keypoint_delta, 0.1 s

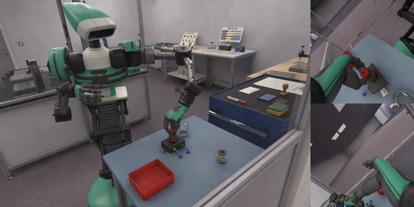R -243 259 750, 100 4 4, 4 -8 -100, 96, tips 15 -12 123, 21 106 124, 4 106 125, -13 107 122, -28 104 102. L 51 507 799, 0 100 1, 89 0 46, 21, tips 13 -29 124, 24 -66 126, 6 -63 124, -10 -41 57, -22 -41 52. Base. Camera 611, -3 41 91, 100 7 0

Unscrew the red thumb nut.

R499499501500501499500501500t500500500 L501495504477501499518500495t505479493i497512496m500506498r500499499l500500500 B500500500
